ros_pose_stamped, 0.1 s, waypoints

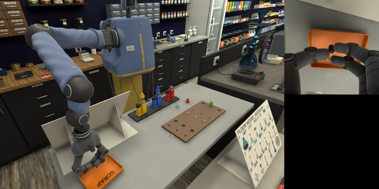R 874 -556 62, -1 0 -100, -37 93 1, 4, tips 0 -16 158, 15 13 160, -15 10 160. Base. Camera 1379 -538 640, -80 37 -48, 44 89 -5
pose: {position: {x: 0.8743, y: -0.5559, z: 0.0617}, orientation: {x: 0.190, y: -0.982, z: -0.002, w: 0.004}}
gripper: {position: 0.0043}
thumb: {thumb_x: 0.0000, thumb_y: -0.0157, thumb_z: 0.1581}
index: {index_x: 0.0152, index_y: 0.0127, index_z: 0.1604}
middle: {middle_x: -0.0152, middle_y: 0.0096, middle_z: 0.1597}
base: {forward: 0.0000, left: 0.0000, turn_left: 0.000}

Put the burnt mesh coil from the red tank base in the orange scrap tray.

pose: {position: {x: 0.8745, y: -0.5558, z: 0.0417}, orientation: {x: 0.190, y: -0.982, z: -0.001, w: 0.006}}
gripper: {position: 0.0025}
thumb: {thumb_x: 0.0000, thumb_y: -0.0142, thumb_z: 0.1575}
index: {index_x: 0.0152, index_y: 0.0108, index_z: 0.1594}
middle: {middle_x: -0.0152, middle_y: 0.0104, middle_z: 0.1598}
base: {forward: -0.0002, left: 0.0000, turn_left: 0.000}
